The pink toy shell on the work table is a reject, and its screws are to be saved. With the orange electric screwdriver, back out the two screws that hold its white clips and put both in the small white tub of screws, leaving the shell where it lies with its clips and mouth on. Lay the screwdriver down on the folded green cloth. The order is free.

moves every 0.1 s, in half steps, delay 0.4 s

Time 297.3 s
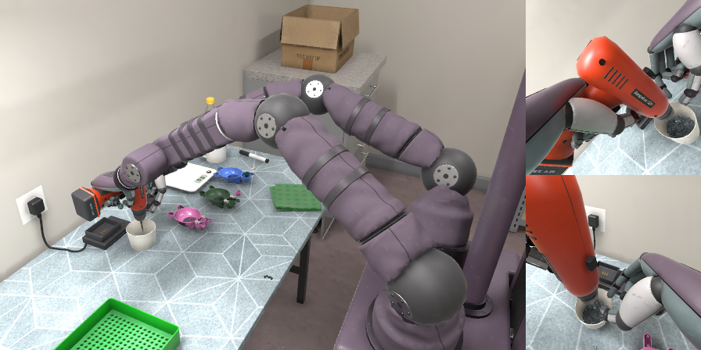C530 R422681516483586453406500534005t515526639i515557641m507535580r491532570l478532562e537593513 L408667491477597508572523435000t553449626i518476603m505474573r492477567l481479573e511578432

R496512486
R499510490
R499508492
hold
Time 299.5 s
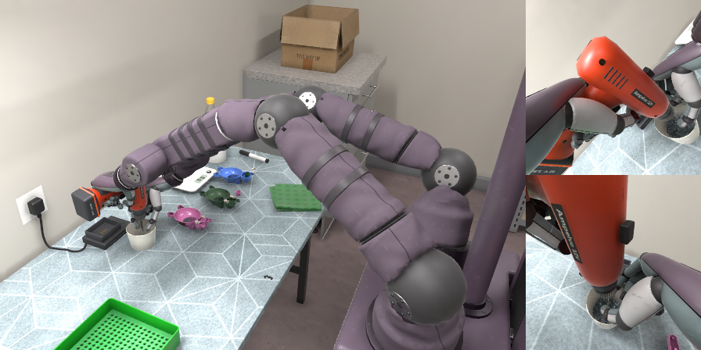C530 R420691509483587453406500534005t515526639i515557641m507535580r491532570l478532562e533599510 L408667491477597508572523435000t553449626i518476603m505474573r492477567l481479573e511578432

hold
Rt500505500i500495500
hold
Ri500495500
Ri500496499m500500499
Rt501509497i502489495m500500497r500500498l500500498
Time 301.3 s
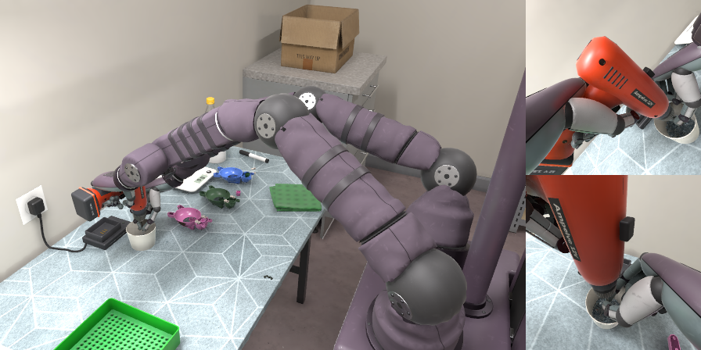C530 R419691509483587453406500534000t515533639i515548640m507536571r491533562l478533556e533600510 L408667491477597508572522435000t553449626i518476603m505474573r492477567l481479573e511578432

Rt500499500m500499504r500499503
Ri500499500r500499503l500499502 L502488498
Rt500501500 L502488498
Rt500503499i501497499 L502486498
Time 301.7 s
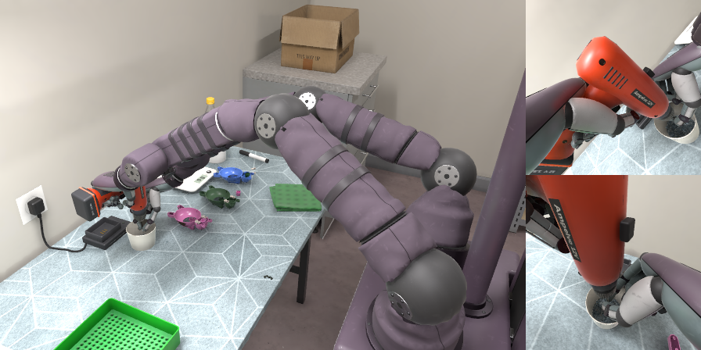C530 R419691509483587453406500534000t515533639i515549640m507536572r491534563l478533557e533600510 L408667491477597508572522435000t553449626i518476603m505474573r492477567l481479573e511578432

Rt500501500i500502500m500500503r500499504l500499504 L502486498
L504486497
Ri499503501m500500503
Ri500501501m500500503 L504490497
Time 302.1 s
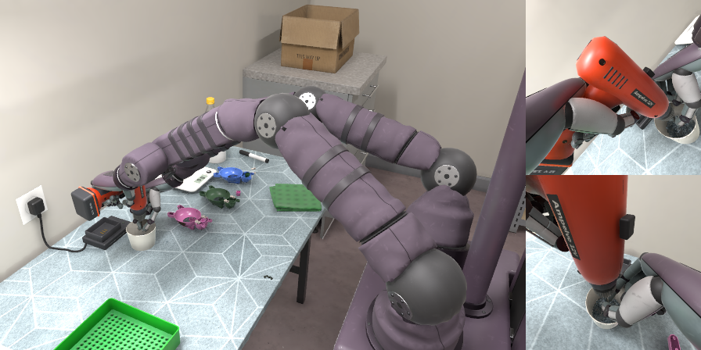C530 R419691509483587453406500534000t515533639i515549640m507535575r491533566l478532559e533600510 L408667491477597508572522435000t553449626i518476603m505474573r492477567l481479573e511577432

hold
Ri500499499 L502494498
Ri500499499 L502496498
L502498500
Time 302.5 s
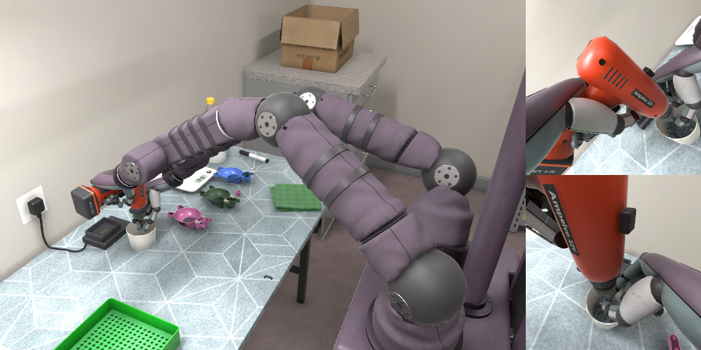C530 R420691509483587453406500534000t515533639i515552641m507535578r491532570l478531563e533600510 L408666491477597508572522435000t553449626i518476603m505474573r492477567l481479573e512577432

L504500499
Rt500503499i501497499m500500499r500500499l500501499 L504500499
Rt499500500i500499500m499500500r500501500
Rt500502499i500498499
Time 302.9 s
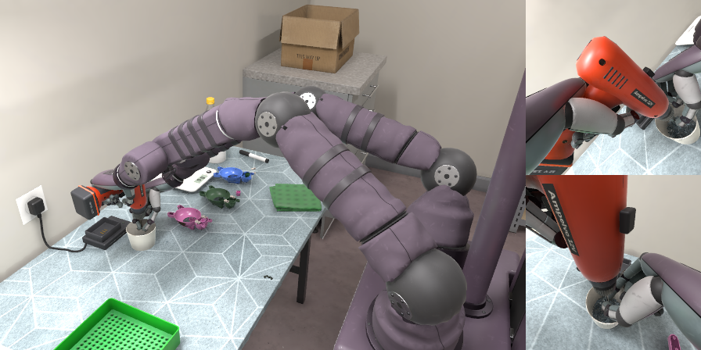C530 R419691509483587453406500534000t515533639i515552640m507535580r491532570l478531563e533600510 L408666491477597508572523435000t553449626i518476603m505474573r492477567l481479573e512577432

Rt500506499i500495498m500501497r500501498l500500498 L502496498
Rt501508498i501492497m500500496r500500496l500500497
Rt501508498m500500496r500500496 L502494498
Rt501506498i501495498m500500496r500500496l500501497
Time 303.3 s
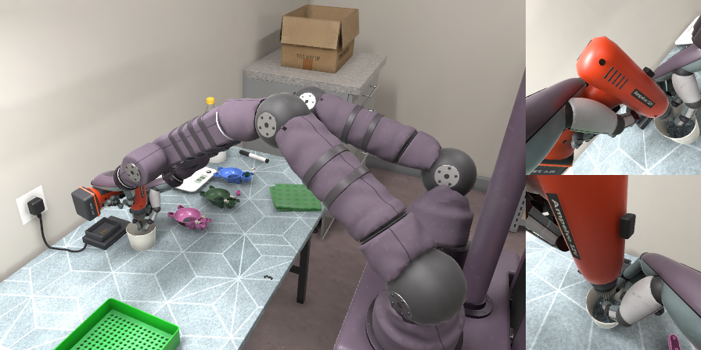C530 R420691509483587453406500534000t515533639i516551640m507535579r491532570l478532562e533600510 L408667491477597508572523435000t553449626i518476603m505474573r492477567l481479573e512577432

Rt501505499m500500496r500501497l500501497
Rt500503499i500498499m500500496r500501497l500501497
Rt500502499m500500497r500501497l500501497
Rm500501498r500501498l500501499
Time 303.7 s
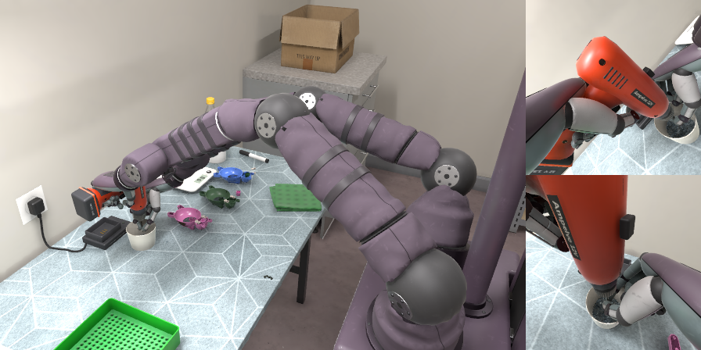C530 R420691509483587453406500534000t515535639i516549640m507535576r491533566l478532559e533600510 L408667491477597508572523435000t553449626i518476603m505474573r492477567l481479573e511577432

Rm500501500r500501500
Rr500500501l500500501
hold
hold
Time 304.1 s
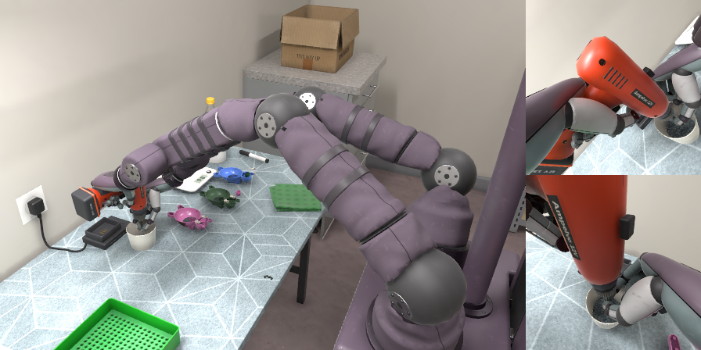C530 R419691509483587453406500534000t515534639i515549640m507535571r491534562l478534555e533600510 L408667491477597508572523435000t553449626i518476603m505474573r492477567l481479573e511577432

hold
L502492498
L502490498
L502488498
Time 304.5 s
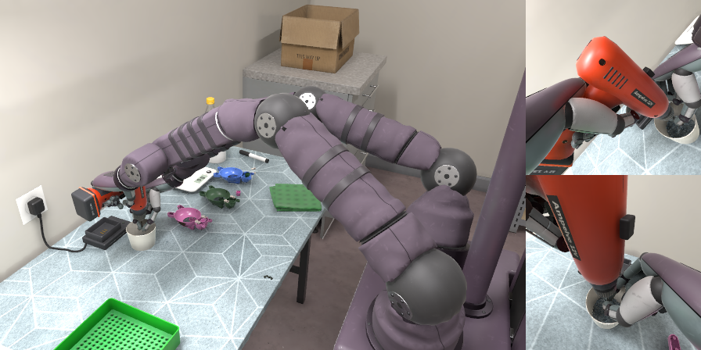C530 R419691509483587453406500534000t515534639i515549640m507536571r491534562l478534556e533600510 L408667491477597508572523435000t553449626i518476603m505474573r492477567l481479573e511577432

hold
L504486497
hold
L504486497
L502486498
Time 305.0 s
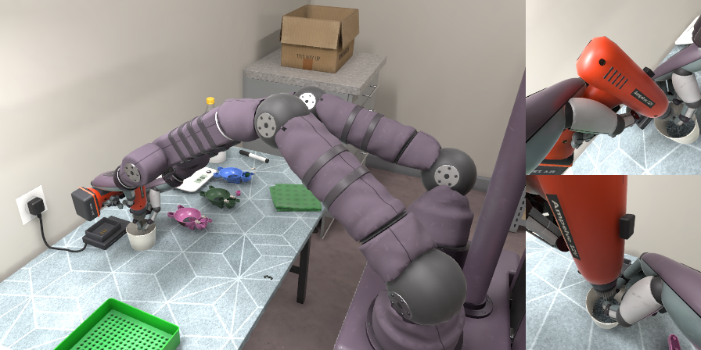C530 R419691509483587453406500534000t515534639i515549640m507536571r491534562l478534556e533600510 L408667491477597508572523435000t553449626i518476603m505474573r492477567l481479573e512577432

L502486498
L502486498
L502484498
L504480497
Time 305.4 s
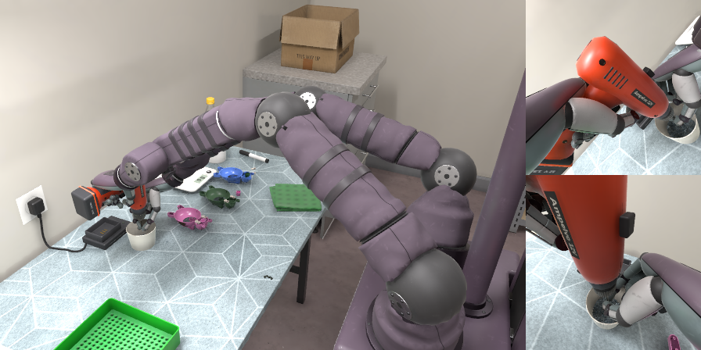C530 R419691509483586453406500534000t515534639i515549640m507536571r491534562l478534556e533599510 L408666491477597508572523435000t553449626i518476603m505474573r492477567l481479573e512577432

L504476497
Ri500499500m500500501r500500501l500499501 L503468496
Ri500499500 L503466496
Rt500501500 L501466494
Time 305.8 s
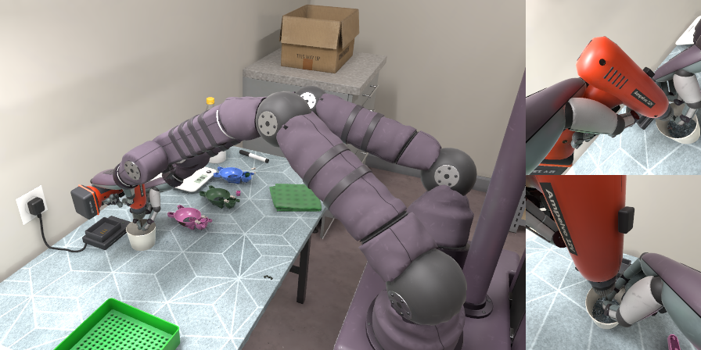C530 R419691509483587453406500534000t515535639i515549639m507536571r491534562l478534556e533599510 L408665491477597507572522435000t553449626i518476603m505474573r492477567l481479573e512576432

L501470496
Rt500501501i500497501m500499508r500498507l500499506
L502484498
Rt500502501
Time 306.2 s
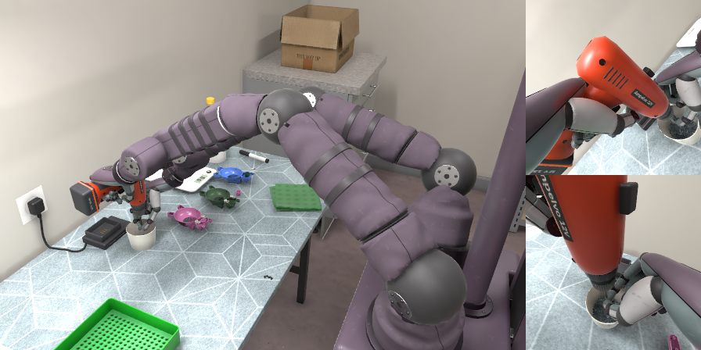C530 R420691509483587453406500534000t515536638i516549640m507536572r491534563l478533557e533600510 L408662491477597508572523435000t553449626i518476603m505474573r492477567l481479573e513575431

Rt500503499i500496498r500500501l500500501
Rt501505499i501495498m500500497r500500497l500500497
Rm500500496r500500496
Rm500500496l500500497
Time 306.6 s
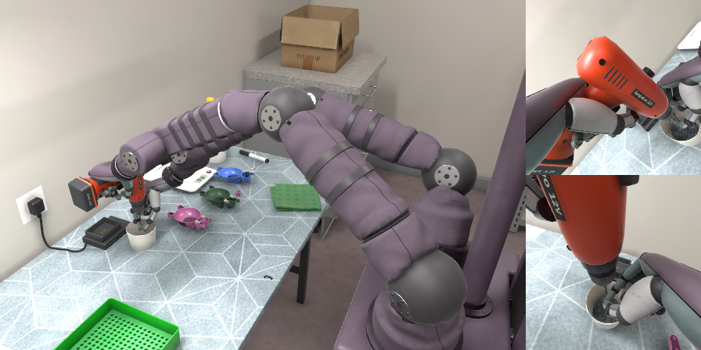C530 R419691509483587453406500534000t515535639i515548641m507535578r491532569l478532562e533600510 L408659490477597508572523435000t553449626i518476603m505474573r492477567l481479573e513573430

Ri500495498m500500496r500501497l500501497
hold
Rr500501498
Ri501496498m500500499
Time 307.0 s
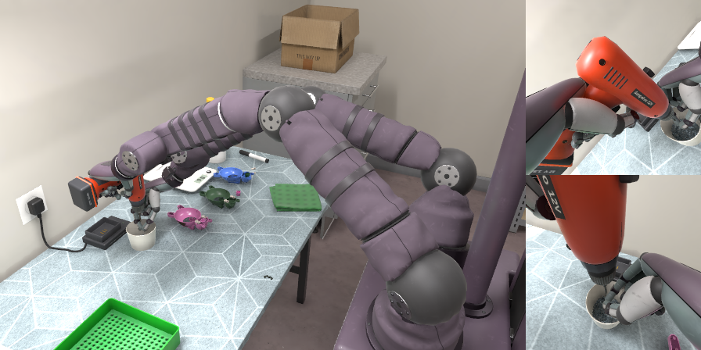C530 R419691509483587453406500534000t515536640i516547641m507535577r491532567l478532560e533600510 L408659490477597508572523435000t553449626i518476603m505474573r492477567l481479573e513573430

hold
Rr500500499
Rt500504498
hold
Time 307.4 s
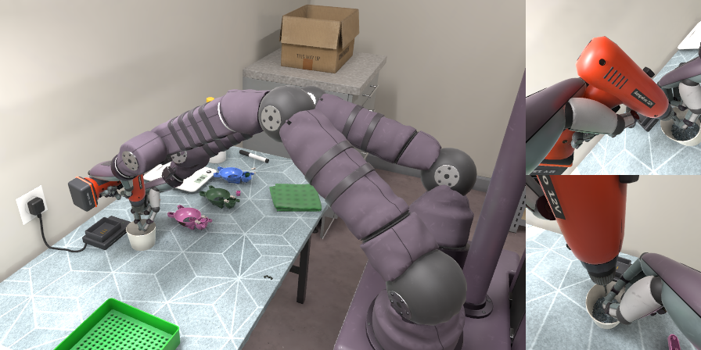C530 R419691509483587453406500534000t515536640i515547641m507535573r491533564l478533557e533600510 L408659490477597508572523435000t553449626i518476603m505474573r492477567l481479573e513573430

Ri500497498
Rt501503499
Ri501497499
Ri501497499
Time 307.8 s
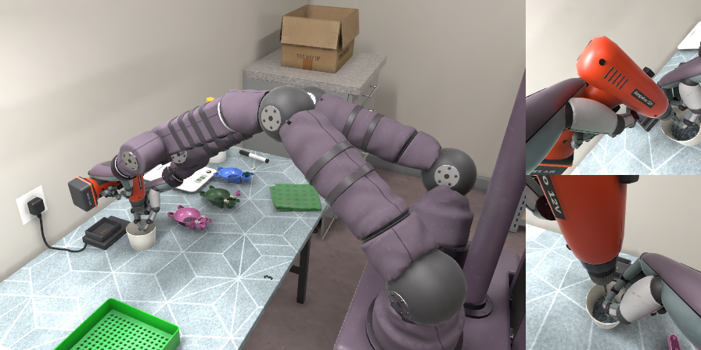C530 R419691509483587453406500534000t515536640i515547641m507535573r491534563l478533557e533600510 L408659490477597508572523435000t553449626i518476603m505474573r492477567l481479573e513573430

hold
Rt500503499
hold
hold
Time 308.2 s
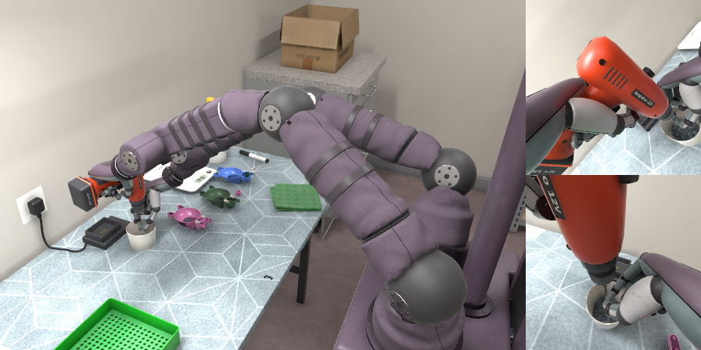C530 R419691509483587453406500534000t515536639i515547640m507535573r491534563l478533557e533600510 L408659490477597508572523435000t553449626i518476603m505474573r492477567l481479573e513573430

hold
hold
hold
hold
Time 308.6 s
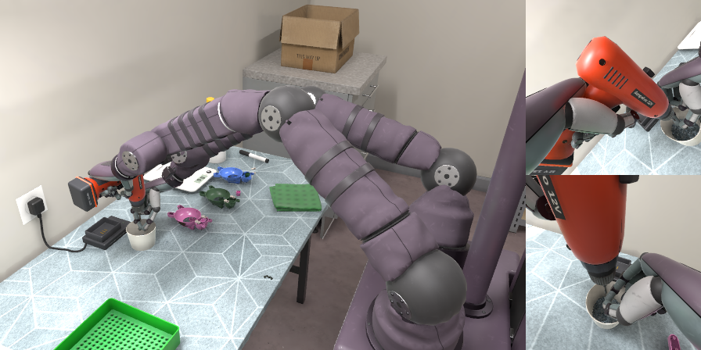C530 R419691509483587453406500534000t515536639i516547640m507535573r491534563l478533557e533600510 L408659490477597508572523435000t553449626i518476603m505474573r492477567l481479573e513573430

hold
hold
hold
hold
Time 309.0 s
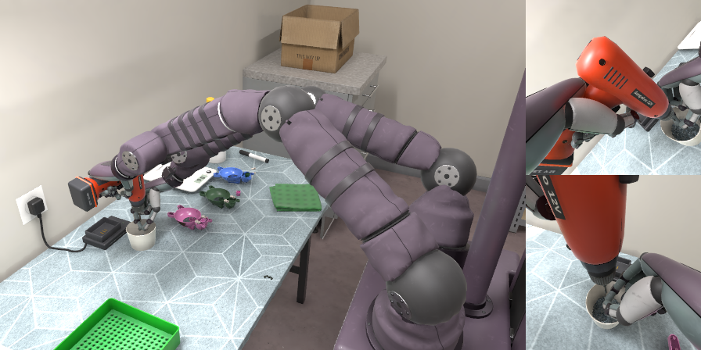C530 R419691509483587453406500534000t515535639i516547640m507535573r491534563l478533557e533600510 L408659490477597508572523435000t553449626i518476603m505474573r492477567l481479573e513573430

hold
hold
hold
Ri500498499
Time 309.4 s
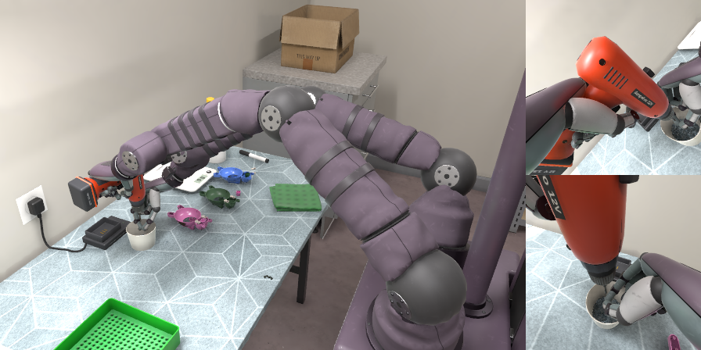C530 R419691509483587453406500534000t515535639i516547640m507535573r491534563l478533557e533600510 L408659490477597508572523435000t553449626i518476603m505474573r492477567l481479573e513573430

hold
hold
Rt500502499
hold
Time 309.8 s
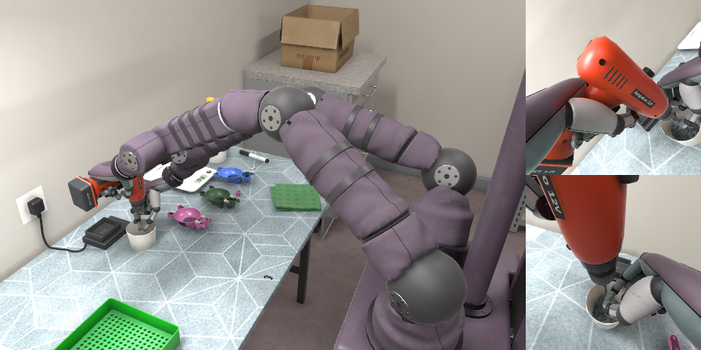C530 R419691509483587453406500534000t515535639i516547640m507535573r491534563l478533557e533600510 L408659490477597508572523435000t553449626i518476603m505474573r492477567l481479573e513573430

hold
hold
hold
hold
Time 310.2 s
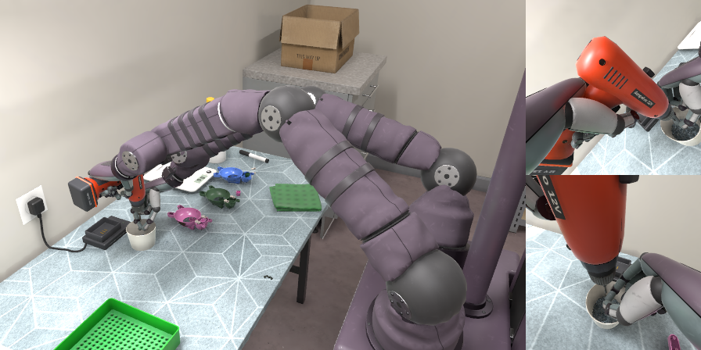C530 R419691509483587453406500534000t515536639i515547640m507535573r491534563l478533557e533600510 L408659490477597508572523435000t553449626i518476603m505474573r492477567l481479573e513573430

hold
hold
hold
hold
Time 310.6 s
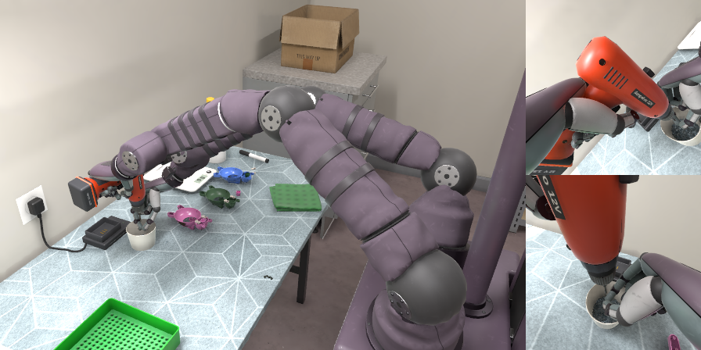C530 R419691509483587453406500534000t515535639i515547640m507535573r491534563l478533557e533600510 L408659490477597508572523435000t553449626i518476603m505474573r492477567l481479573e513573430

Rt500503499
hold
hold
hold
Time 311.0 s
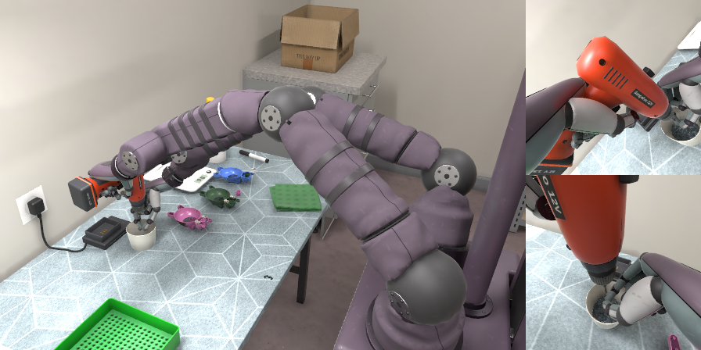C530 R419691509483587453406500534000t515535639i515547640m507535573r491534563l478533557e533600510 L408659490477597508572523435000t553449626i518476603m505474573r492477567l481479573e513573430

hold
hold
hold
hold
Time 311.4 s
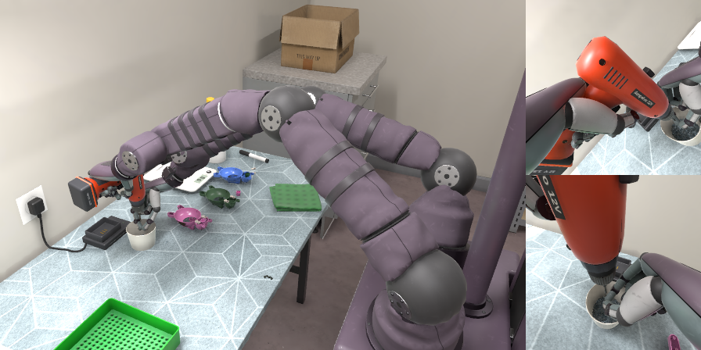C530 R419691509483587453406500534000t515535639i515547640m507535573r491534563l478533557e533600510 L408659490477597508572523435000t553449626i518476603m505474573r492477567l481479573e513573430

hold
hold
hold
hold
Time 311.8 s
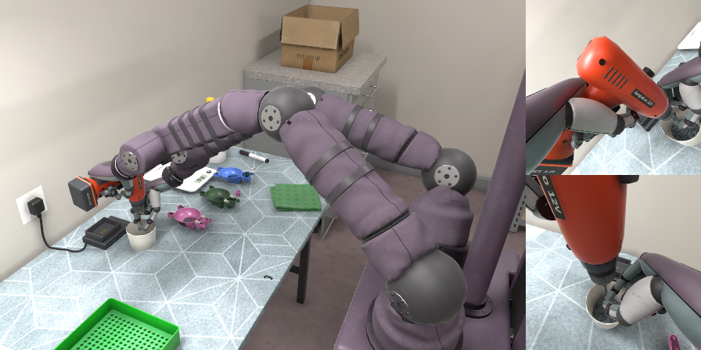C530 R419691509483587453406500534000t515535639i515547640m507535573r491534563l478533557e533600510 L408659490477597508572523435000t553449626i518476603m505474573r492477567l481479573e513573430

hold
hold
hold
hold
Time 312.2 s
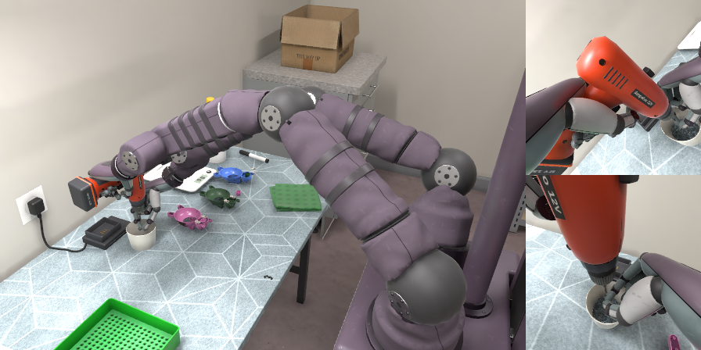C530 R419691509483587453406500534000t515535639i515547640m507535573r491534563l478533557e533600510 L408659490477597508572523435000t553449626i518476603m505474573r492477567l481479573e513573430

hold
hold
hold
hold
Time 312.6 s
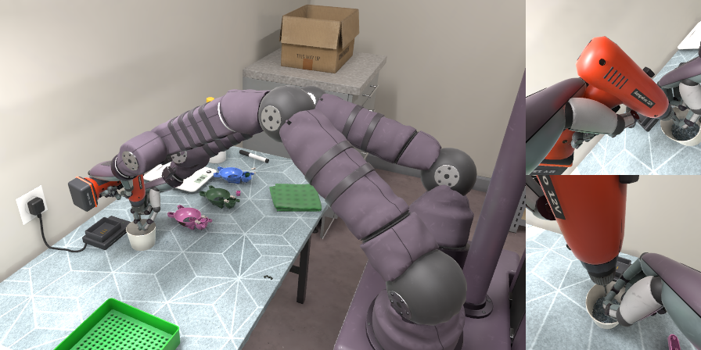C530 R419691509483587453406500534000t515535639i515547640m507535573r491534563l478533557e533600510 L408659490477597508572523435000t553449626i518476603m505474573r492477567l481479573e513573430

hold
hold
hold
hold
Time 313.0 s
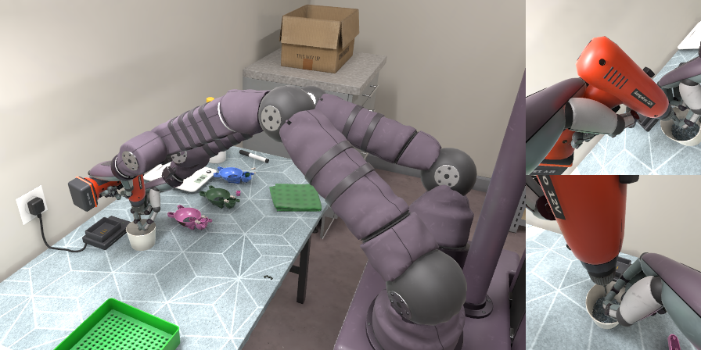C530 R419691509483587453406500534000t515535639i515547640m507535573r491534563l478533557e533600510 L408659490477597508572523435000t553449626i518476603m505474573r492477567l481479573e513573430

hold
hold
hold
hold
